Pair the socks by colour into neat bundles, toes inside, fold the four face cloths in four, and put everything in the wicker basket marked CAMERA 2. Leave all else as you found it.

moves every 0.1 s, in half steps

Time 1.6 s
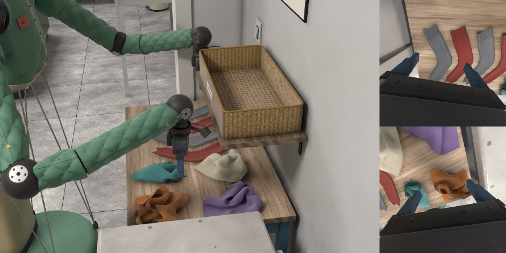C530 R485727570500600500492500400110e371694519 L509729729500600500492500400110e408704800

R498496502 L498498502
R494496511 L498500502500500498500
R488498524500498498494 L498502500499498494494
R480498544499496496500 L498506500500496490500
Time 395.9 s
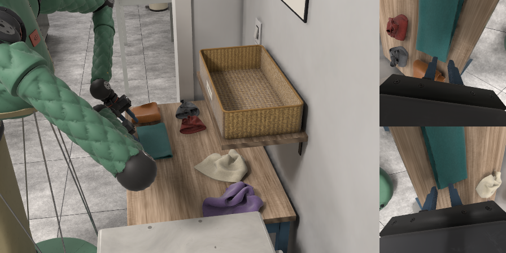C530 R439756643556582514581443513028e451692519 L432759698557582504419557487026e391654806

R492460496502506504500e506492500 L492454514498500502500
R496470496504514506500e502500502 L494462516496502504500
R500482498506522510503e494510502 L496470516494502508500
R502488498508526512500e488514500 L496476516494502510500
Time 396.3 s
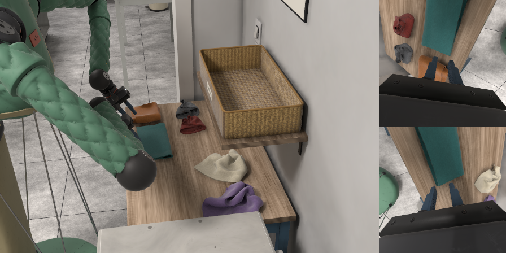C530 R439750643553584511584446503031e451692519 L430751702554584501417554486026e384647811

R504490496508526512500 L498478516494502510503
R506492496508526510500 L496480516494504508500
R508490496508526512503 L496480518494502508504
R506490496508526512500 L494484518494502510500
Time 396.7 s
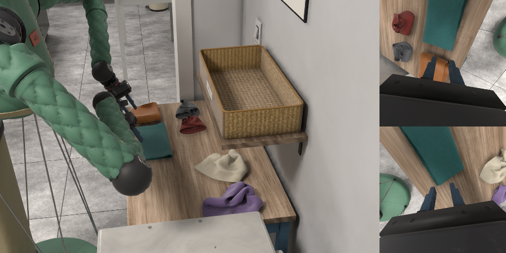C530 R440749643547588507588455484034e447696518 L430747706549587496413548485030e377639815

R510492496508526512500 L496484520492502510500
R510494496508526510500 L496486520492502510500
R510494496508526510503 L496486520494502510503
R510494496508526512500 L496486520494504508500
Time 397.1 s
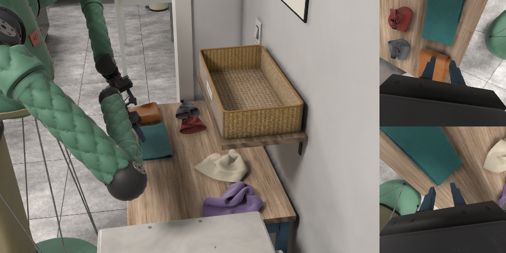C530 R442748642540592503586464464037e444699517 L429745710542590490410540485033e369633818

R510494496508526512500e492508500 L496486520494504508500
R510494496508526512500 L496488520494502510500
R510496496508526512500 L496488520494502510500e464486508
R508498496506526512500 L496486520492502510500e462484508
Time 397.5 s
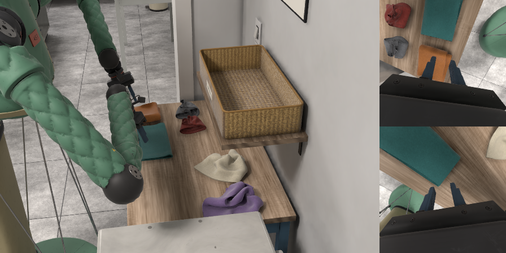C530 R445747642532595502580474446037e441702516 L429742715535592485407533485033e361628820

R508496496506526510503 L494486522492502510503
R508496496508524510500 L496486522494502508500
R508498496508526512500 L496486520494502510500
R508500498508526512500 L498486520494504510500
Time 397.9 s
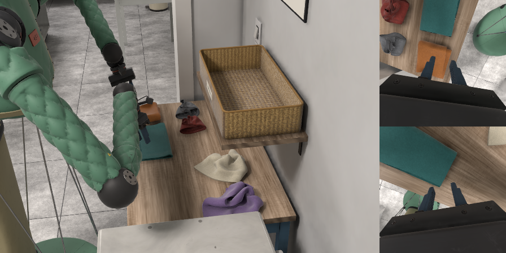C530 R447747642523597501570484431040e437705515 L428740720528594480405525485036e353624822

R506500498508524512500 L498486520494504508500
R506502498508526512500 L498486522494502508500
R508502498508526510500 L498486522492502510500
R506504498508526510500 L498488522492502510500
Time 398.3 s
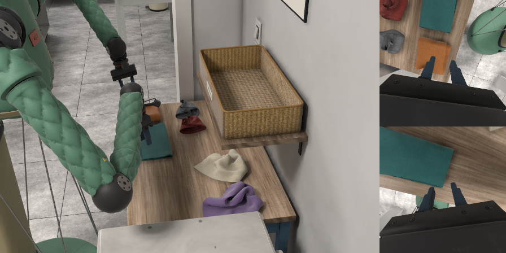C530 R449748642515599503557494418040e433708515 L428737725521594474403518486036e347621822

R506504498508526512500 L500488522494502510503
R506506498508526512500 L500488522494502510500
R508506498508526512500 L500488524494502510500
R508506498508526512500e486512500 L500488524494502508500
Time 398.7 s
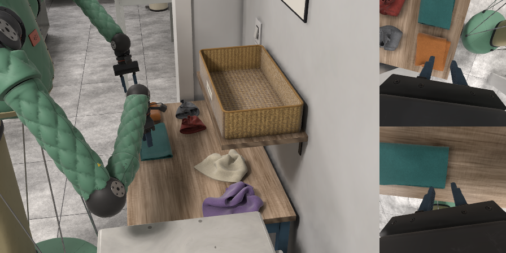C530 R451749642507600507540503408040e428712514 L428735730514594469401510486039e342620823

R506508498508526512503 L500486524494504508500
R506508498508526510500 L500488522492504510500
R506510498508524510500 L500488522492502510500
R506506498506520508500 L500490520496502508500
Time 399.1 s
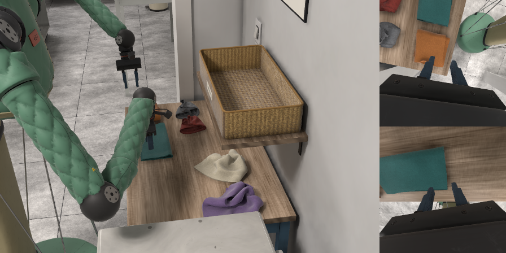C530 R452752642500599512522511403043e423715514 L429733736507593464401503488039e339619823

R504504498504514506500 L500492514498502506500
R500502498502508504500
hold
hold
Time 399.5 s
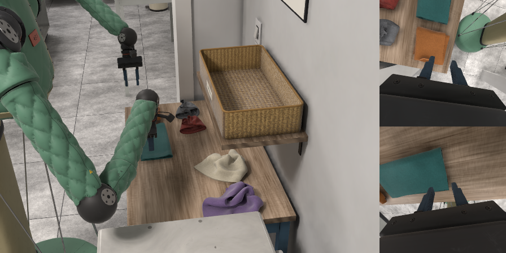C530 R453753642498599513514513402043e422716514 L429733738504593463401500489039e338619823

R498512500
R500526502502500500500
R500538504
R500546504502500500500
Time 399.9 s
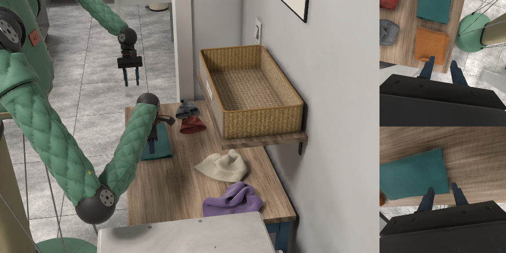C530 R453758642498599514514514402043e420717514 L429733738504593463401500489039e338619823

R500544502
R500534500
R500524500502500498500
R498520500502500498495
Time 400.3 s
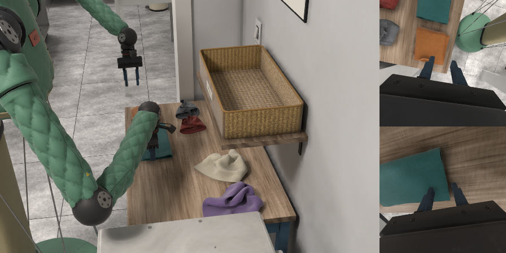C530 R454766643498599515514515402043e417719514 L429733738504593463401500489039e338619823

R498514500502500500500
R496506502502500500488
R496502504504500500500
R496500506508500502493
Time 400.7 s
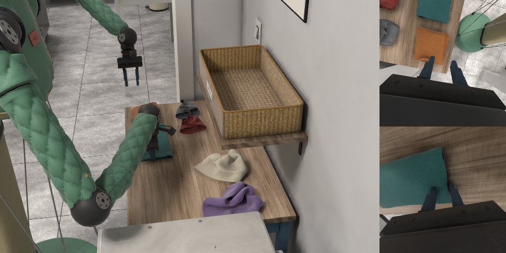C530 R453768644498599516514517402031e416720514 L429733738504593463401500489039e338619823

R498500508512500502500e498500496
R498500506514500502493
R498502508516500502500
R498502508516500502493
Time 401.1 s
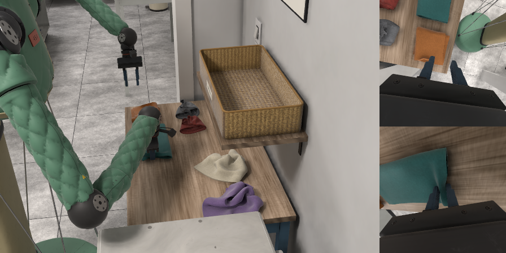C530 R453768645496597525514526404018e414720512 L429733738504593463401500489039e338619823

R496504508512500502500
R496504506506500500494
R496504506
R496504504500500500495
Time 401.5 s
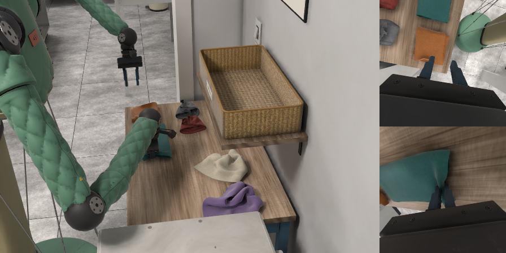C530 R453768646496595530514531406010e413720511 L429733738504593463401500489039e338619823

R498504502500500500495
hold
hold
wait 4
R498498500498500500500
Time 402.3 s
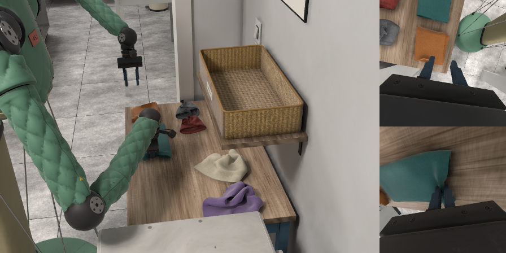C530 R453768647496595531514531406009e413720511 L429733738504593463401500489039e338619823

R496492500
R496482502496500500500
R496472504494500498500
R496468506492500498500
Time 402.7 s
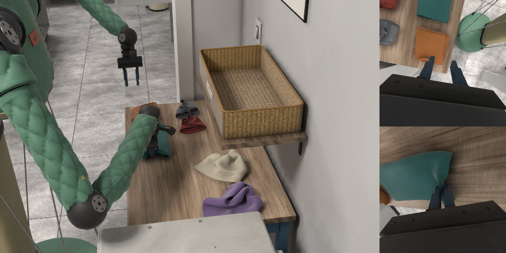C530 R453765647496596528514528405009e415720512 L429733738504593463401500489039e338619823

R496470506492500500500
R498468508492500500500
R498468510492500498500
R496468514490500498500
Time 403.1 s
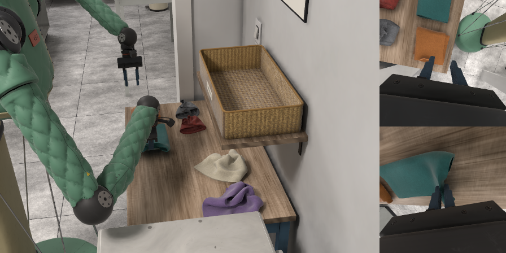C530 R452758650497597523514523404009e419720517 L429733738504593463401500489039e338619823

R496468518488500498500
R496466524486500498500
R494468526486500498500
R494472524490500498500
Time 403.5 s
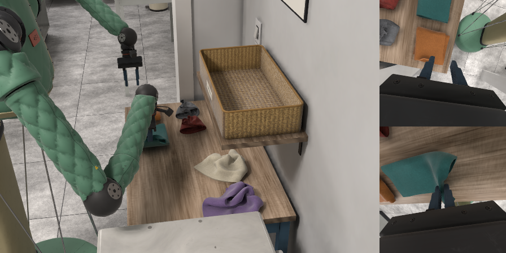C530 R452752655498599513514514402008e425720526 L429733738504593463401500489039e338619823

R496480518492500500500
R496488508
R498494500
hold
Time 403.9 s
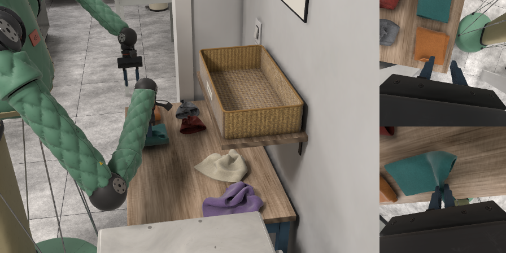C530 R451750657498599510514510402008e427720530 L429733738504593463401500489039e338619823

hold
hold
hold
R498490508496500498500
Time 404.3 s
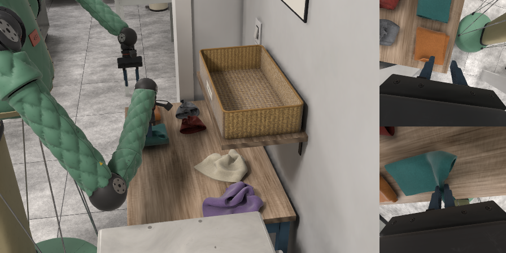C530 R451750657498600510514510402008e427720530 L429733738504593463401500489039e338619823

R496484520490500498500
R494480532484500498500e540490564
R490478540480500496500e560476574
R490480546478498496500e572462580
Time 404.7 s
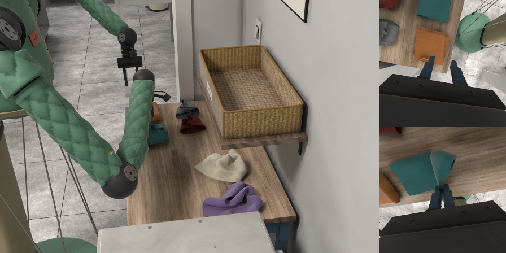C530 R450746665501600498514498401008e434717541 L429733738504593463401500489039e338619823

R492488544478500498500e570456580
R492494546478500498500e566452584
R490500544478500498500e560454584
R490506546478500496500e562446590
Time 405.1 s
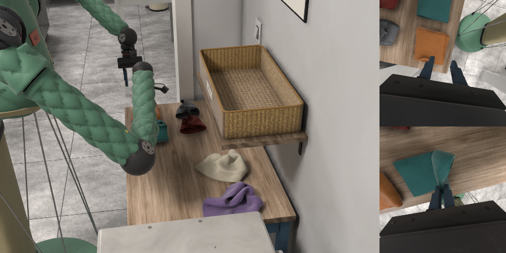C530 R448746675503598482514481403008e448708558 L429733738504593463401500489039e338618823

R490512548478500496500e562438592
R492514544478500498500e550440590
R492516540480500498500e538448588
R492518534484500498500e528456578
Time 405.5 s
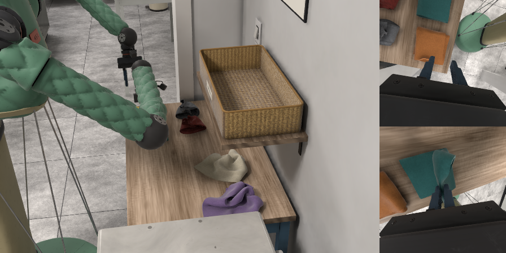C530 R447750685505594467514466407008e459696576 L429733738504593463401500489039e338618823

R494520532486500498500e524456574
R494520528488500498500e520458570
R494522526488500498500e516458568
R496522520488500498500e514458564
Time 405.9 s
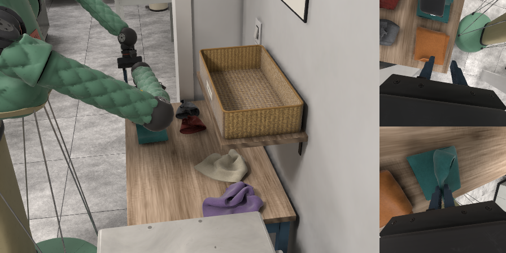C530 R446755691507590458513457411008e463687589 L429733738504593463401500489039e338619823

R496520514490500500500e512460558
R496518510492500500500e506470548
R498516506494500498500e502480540
R496516504496500498500e500484536
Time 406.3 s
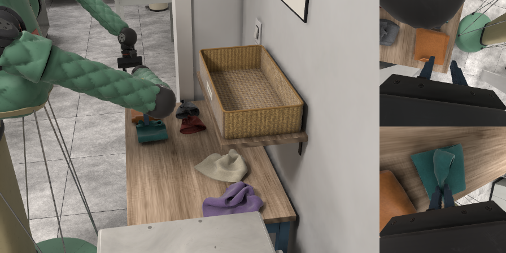C530 R446760693507588453513452413008e465680598 L429733738504593463401500489039e338619823

R498516502496500500500e500484534
R498512502496500500500e500484532
R498508500e500486526
R500502500498500500500e500488516
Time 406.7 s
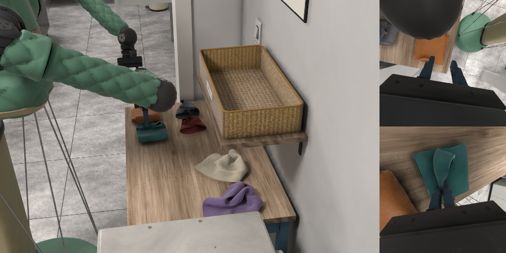C530 R446763694507587451513450414008e466677603 L429733738504593463401500489039e338619823

hold
hold
hold
R498496498502500500506
R498496498504500500510
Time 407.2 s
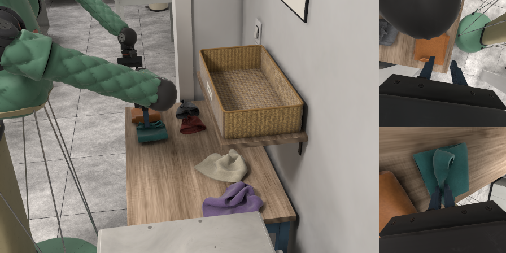C530 R446763694507587451513451414018e466676603 L429733738504593463401500489039e338619823

R498496500506500500503
R498496500506500500500
R496496502508500500500
R496496506508500502509
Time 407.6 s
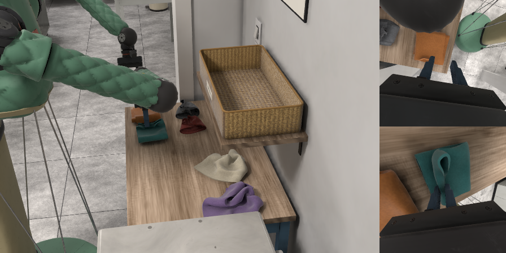C530 R446762695507589456513455412013e467676601 L429733738504593463401500489039e338619823

R496498510510500502500
R498498514514500502511
R498496518516500502500
R496496522514500502500
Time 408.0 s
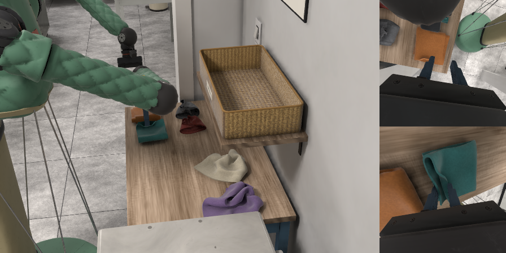C530 R445762699505593464514464408024e467677598 L429733738504593463401500489039e338619823

R494498522514500502500
R496496522514500500500
R496492520512500500500
R496490520512500502503
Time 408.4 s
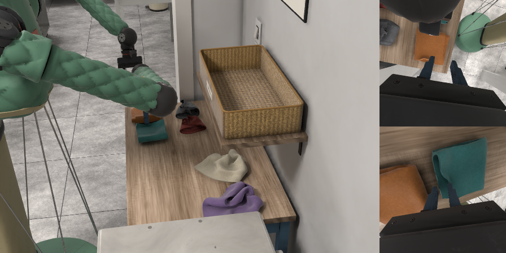C530 R445762704504596473514473405024e467678598 L429733738504593463401500489039e338619823

R498486512514500502500
R500478502516500502506e508496480
R500464498520500502500e512490468
R500456498520500502500e512492464
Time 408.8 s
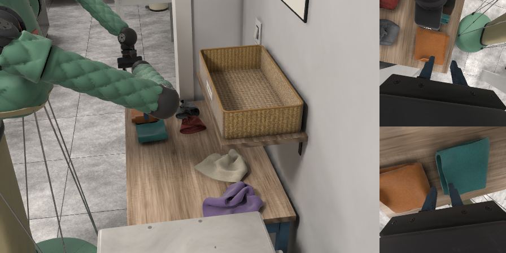C530 R445756705503599486514485402030e468677592 L429733738504593463401500489039e338619823

R502458496516500502500e510494470
R502466496512500502500e506496478
R500480498508500502500e502496492
R498492498502500500503e500500502
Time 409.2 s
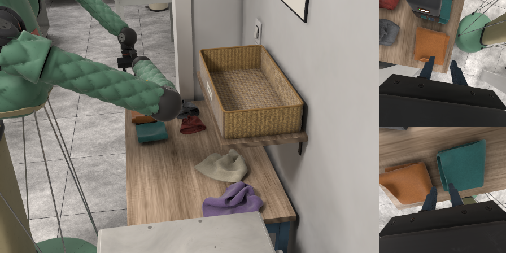C530 R445751704501600493515493401030e470676586 L429733738504593463401500489039e338618823

R498498498500500500500
hold
hold
hold
R504492482500496500500
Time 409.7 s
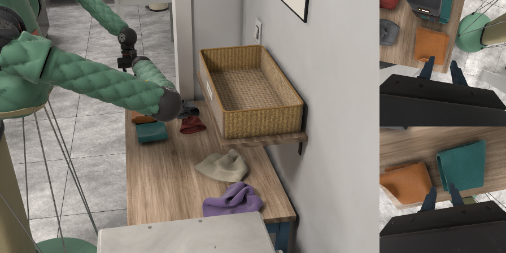C530 R445751705501600493515493401033e470676586 L429733738504593463401500489039e338619823

R510486466500490498500
R518480448500486498500
R522478436500482498500e520470452
R528478428500480496500
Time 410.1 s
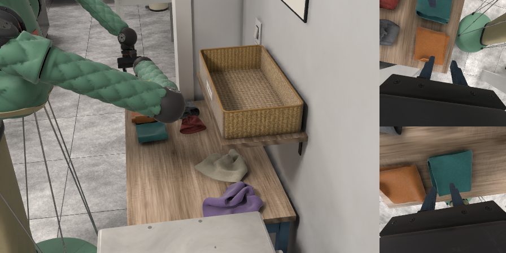C530 R449748695503600493524493403033e474672576 L429733738504593463401500489039e338619823

R528478428498478496503
R526482432498478498500
R528482434498480498500
R528486434500480496500e512466446
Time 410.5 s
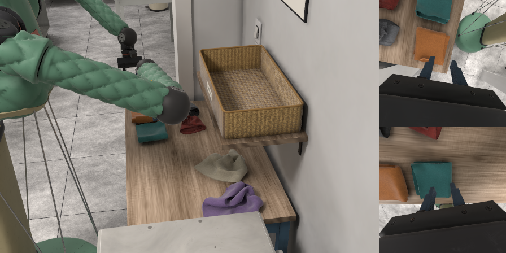C530 R456744680507600493539491408036e477665562 L429733738504593463401500489039e338619823

R528488436500480496500
R530492438498480498500
R530494438498480498500
R530496438500482498500
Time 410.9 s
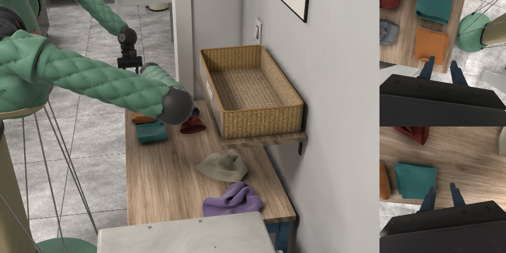C530 R462743667510599494552490415036e479658550 L429733738504593463401500489039e338619823

R532498440500484498500e500474450
R534500442498484496500e502470454
R532500442500486496500
R532504442500486498500
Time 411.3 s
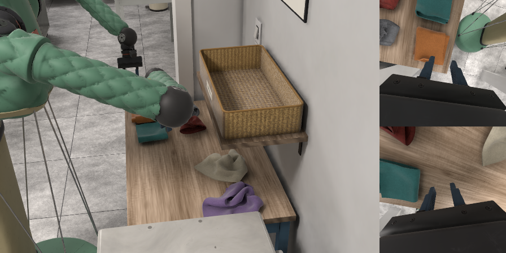C530 R469743655512599495561488422036e478653537 L429733738504593463401500489039e338619823

R534504444500486498500
R534506446498484498500
R536508446498484498500e494482462
R536510448500486498500e494480464
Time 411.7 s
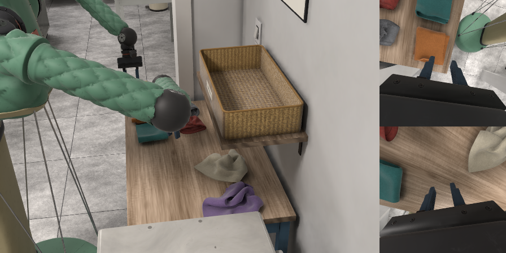C530 R477745644514599496570487430036e476649526 L429733738504593463401500489039e338619823

R536512448500486498503
R536512450500486496500
R538514448500486496500
R538518450500484498500
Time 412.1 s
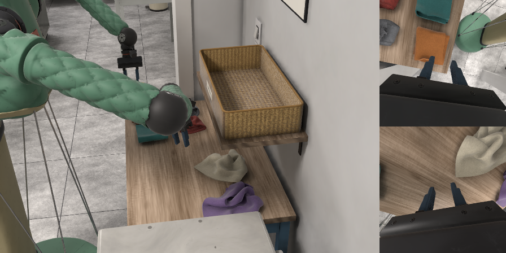C530 R486748633517599497577485438039e474646517 L429733738504593463401500489039e338619823

R538518456500484498500e494490480
R532516462500488498500
R520512474500492498500
R508506486
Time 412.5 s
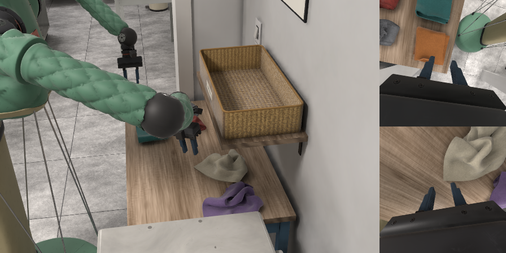C530 R493752625518598499582485445039e472644512 L429733738504593463401500489039e338619823

hold
hold
hold
hold
R504508498500506502500
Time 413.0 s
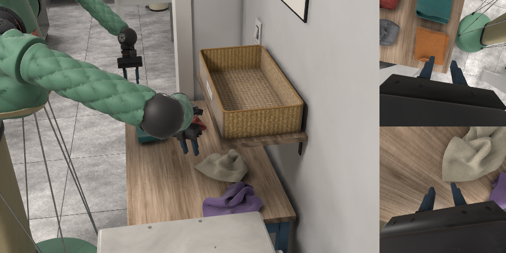C530 R493753625518598499582484445039e472644511 L429733738504593463401500489039e338619823

R510520496502510504500
R514532496502516506500
R516538498502522506500
R514538498504524508500
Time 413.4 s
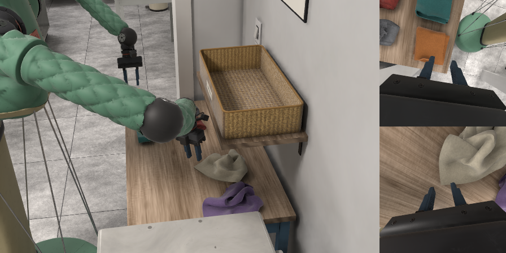C530 R496759625514599498576488436039e471649513 L429733738504593463401500489039e338619823

R510534498504522508503e498528516
R508528498504518506500e500522516
R502524498502514504500
R500518498
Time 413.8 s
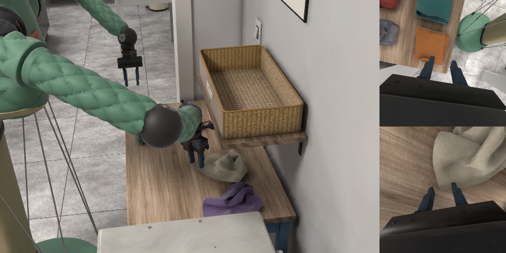C530 R498766624508600499567493426042e470654514 L429733738504593463401500489039e338619823

R498512498500502500494
R500506496
R502502494500500498487
R502498492498500498500
